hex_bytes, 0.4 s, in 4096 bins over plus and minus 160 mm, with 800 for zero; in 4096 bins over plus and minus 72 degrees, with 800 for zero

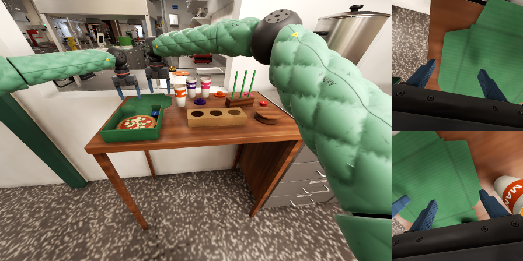R -200 260 718, -2 100 1, 100 2 -7, 85. L -380 301 732, 4 100 0, 99 -4 10, 86. Base. Head 2 36. Camera 334, 0 60 80, 100 0 0

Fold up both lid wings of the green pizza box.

95F8C0A2B8177E472E3B27FF80384A800800800373800800800800800
